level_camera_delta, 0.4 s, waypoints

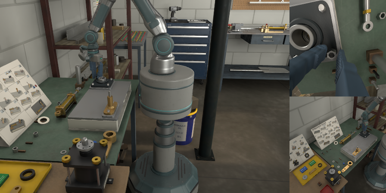R -314 512 1444, 0 100 1, -85 0 52, 26. Base. Camera 1441, 0 41 91, 100 0 0

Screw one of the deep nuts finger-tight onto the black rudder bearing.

R505501497500502499502 B500500501
